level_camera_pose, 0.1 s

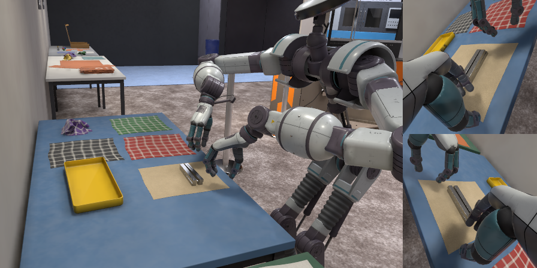R 16 503 1318, -3 100 -5, -48 -6 -88, 40, tips 21 28 153, 30 88 154, 6 89 154. L 99 527 1117, -5 100 2, 95 6 -31, 44, tips 21 -26 153, 30 -90 155, 5 -91 154. Base. Camera 1433, 1 33 94, 100 -4 0
R504626580497600495452494412040t500500500i500500500m500500500 L525632529495600502595506469044t500500500i500500500m500500500 B500500500

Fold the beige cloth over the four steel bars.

R504627579498600494452494412040i500500499m500499500
